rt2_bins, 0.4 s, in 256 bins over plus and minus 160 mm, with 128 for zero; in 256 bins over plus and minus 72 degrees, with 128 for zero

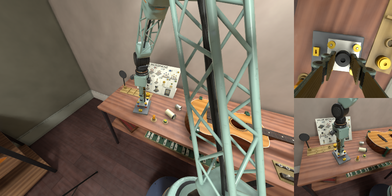R 686 189 88, 0 0 -100, 95 -30 0, 41. Base. Head -5 42. Camera 63 203 653, 74 -6 -67, -8 -100 0

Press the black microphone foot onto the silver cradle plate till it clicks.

0 128 128 127 128 128 128 209 128 128 128 128 128
